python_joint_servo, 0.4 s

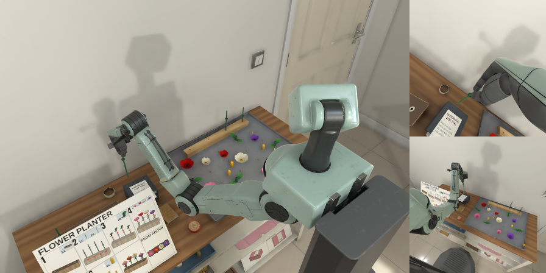R joints -20 47 96 -9 -105 9, 736 218 265, 4 0 -100, 100 9 4, 0, tips 19 45 149, 22 65 151, 8 53 83, -13 49 74. Torso joints 595. Base. Camera -240 498 1215, 60 -43 -67, -59 -81 -1
arm.servo_j([-0.342, 0.819, 1.680, -0.165, -1.829, 0.157])
arm.gripper.move(0.000)
arm.move_thumb(0.019, 0.045, 0.149)
arm.move_index(0.022, 0.065, 0.151)
arm.move_middle(0.008, 0.053, 0.083)
arm.move_ring(-0.013, 0.049, 0.074)
torso.move(0.595)
base.move(0.000, 0.000, 0.000)

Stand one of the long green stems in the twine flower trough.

arm.servo_j([-0.518, 0.817, 1.643, -0.190, -1.785, 0.196])
arm.move_thumb(0.020, 0.050, 0.147)
arm.move_index(0.023, 0.060, 0.149)
